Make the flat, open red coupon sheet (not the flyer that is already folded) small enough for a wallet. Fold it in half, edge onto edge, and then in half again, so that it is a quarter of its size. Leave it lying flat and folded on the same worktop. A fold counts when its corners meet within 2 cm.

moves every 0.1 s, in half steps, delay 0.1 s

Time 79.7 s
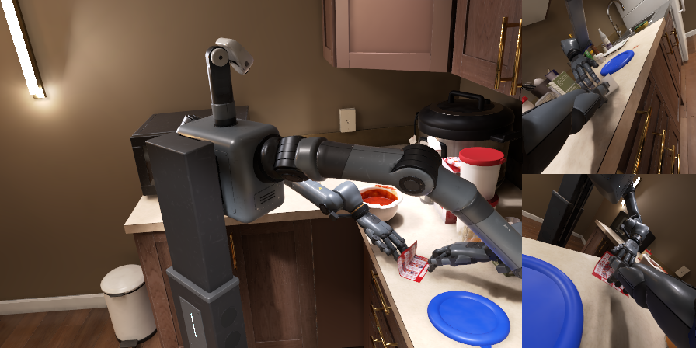C523 R617688481481597515432477569000t558603574i529603624m506608625r482603621e579594454 L578693519511598484428519566002t558397574i530381617m506376621r481380616e490636602

Lm500504501
Lm500504500
hold
R497502503501498503500 L498502499m500504500
R487510512504494510500 L494492493501490503500m500504501
R479518520509492516500 L492482488498484499500m500504502
R482522519507494514500 L493478486493488491500m500501502
R489524511 L493482486489494485500m500498501
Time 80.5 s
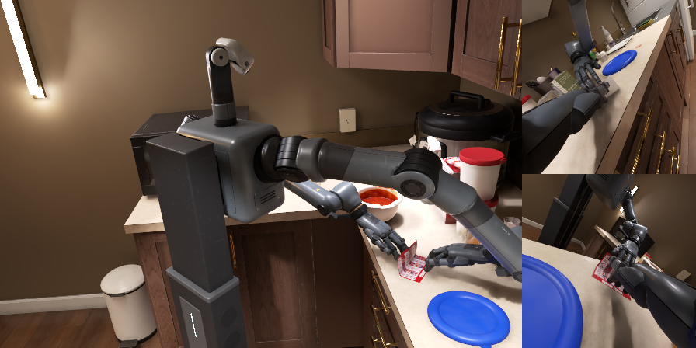C523 R615690483474595517431469566000t558603574i529603624m506608625r482603621e580598457 L577691518512598484424519562000t558397574i530381617m506380621r481380616e488639601

R494524504501500503500 L495490491m500497499
R497518501
R500512500m500499500 L500500500
Rm500496500 Lm500499500
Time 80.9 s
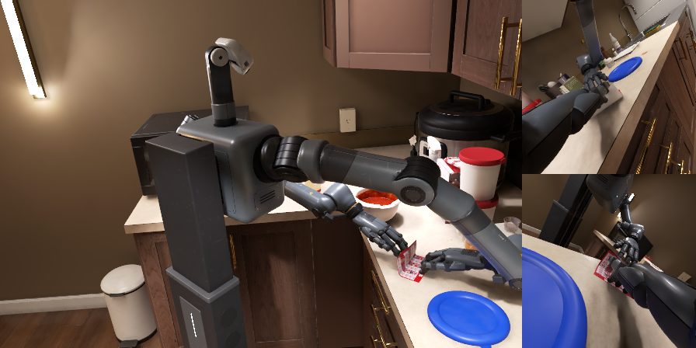C523 R613694485470594519432465565000t558603574i529604624m506609624r482604621e581603459 L576689516519596480423527558001t558397574i530381617m506377621r481380616e484643601

Rm500494500
Rm500492501
Rm500491501r500498501
Rm500496501
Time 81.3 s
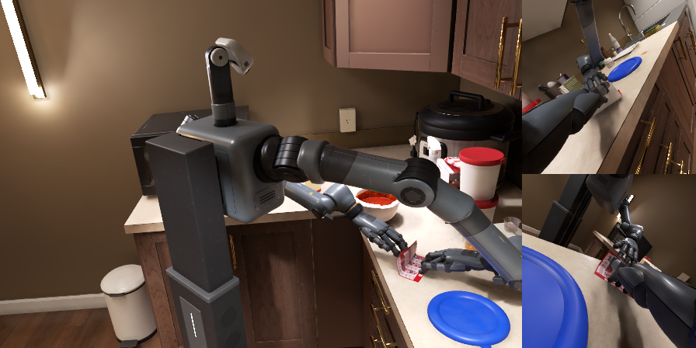C523 R613694485470593520432464564000t558603574i529604624m506608624r482604621e581604460 L576689516519596480423527558002t558397574i530381617m506376621r481380616e484643601

R501508498m500498501 Li500504502m500505501r500504502
Rm500499501 Li499510505m500513504r501514505
Lm500513503
Rm500498501 Li499510504m500511502r501510503
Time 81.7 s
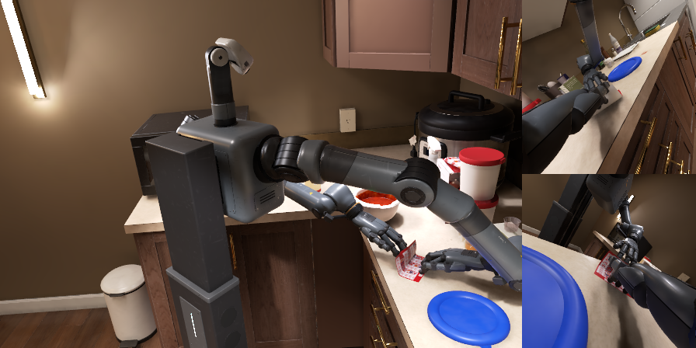C523 R613694485470593520432464564000t558603574i529604624m506608624r482603621e581604460 L576689516519596480423527558000t558397574i530386620m506382623r481386618e484643601

Rm500496502 Li499508503r500505501
Rm500495502r500497500
Rm500494502
Rm500493502r500498500
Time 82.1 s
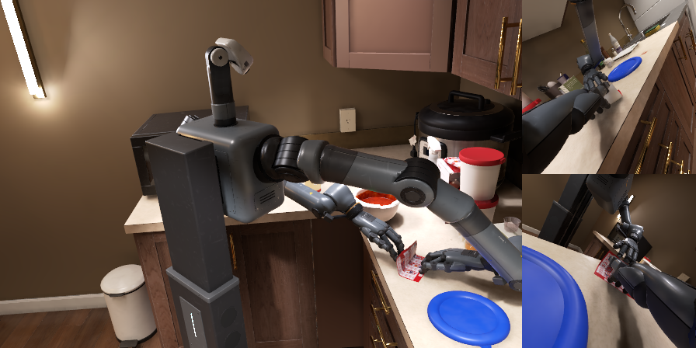C523 R613694485470593520432464564000t558603574i529604624m506608625r482603621e581604460 L576689516519596480423527558000t558397574i529397624m506393625r482397621e484643601

Rm500492502r500500501
hold
Rm500492501
Rm500491501r500500499
hold
Rm500491501r500501499 L503500499498500499500
L513500490495500496500
Rm500490501 L523500479491500494500
Rm500491502 L529500475493500497500
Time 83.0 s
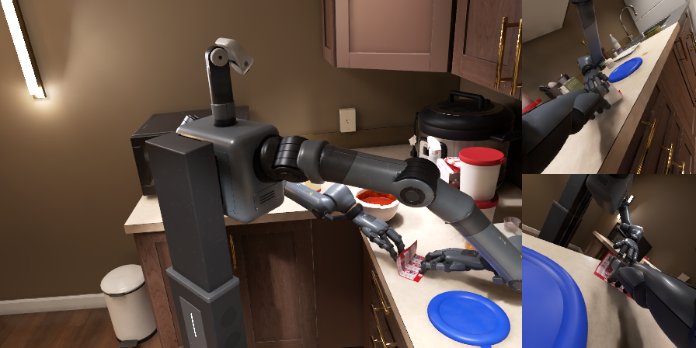C523 R613694485470593520432464564000t558603574i529603624m506607624r482603620e581604460 L577689515520595478424529558000t558397574i529397624m506393625r482397621e484644600

Rm500496501r500500501 L531500476496500499500
Rm500499501 L528506479e528484479
L522512483501500503500e531474487
Rr500499500 L514518493e523480490
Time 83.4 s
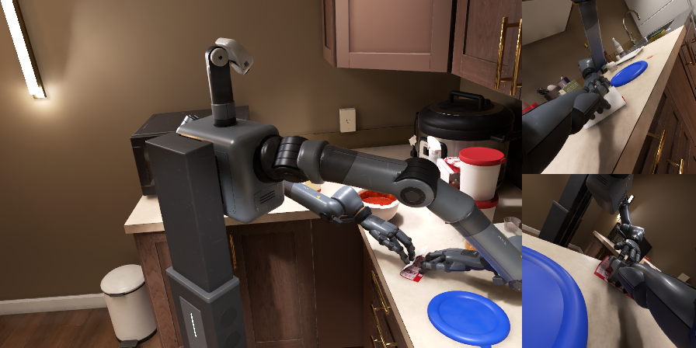C523 R613694485470593520432464564000t558603574i529604624m506608624r482604621e581604460 L583689510521594475424532557000t558397574i529397624m506393625r482397621e488642595

Rm500496502 L505520498e511490494
Rm500495502 L500520500e505496498
Rm500493502 L500518500e503498497
Rm500492502 L500514500
